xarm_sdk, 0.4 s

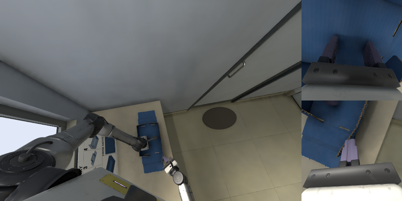R 161 -116 57, 35 61 -71, 87 -49 0, 0. L 219 47 21, 21 -30 -93, -82 -58 0, 59. Base. Head 23 69. Camera 212 22 997, 33 14 -93, 39 -92 0
right.set_servo_cartesian([161.1, -116.3, 56.9, 179.6, -44.9, 60.9])
right.set_gripper_position(0)
left.set_servo_cartesian([218.8, 47.2, 20.7, 180.0, -21.8, -54.7])
left.set_gripper_position(537)
base.move(0.0, 0.0, 0.0)
head.move(23.2, 68.8)

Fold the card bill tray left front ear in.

right.set_servo_cartesian([158.1, -63.5, 62.2, 179.7, -44.7, 61.0])
left.set_servo_cartesian([219.0, 46.3, 12.0, 179.9, -22.2, -54.9])
left.set_gripper_position(536)
base.move(-0.1, -0.1, 0.0)
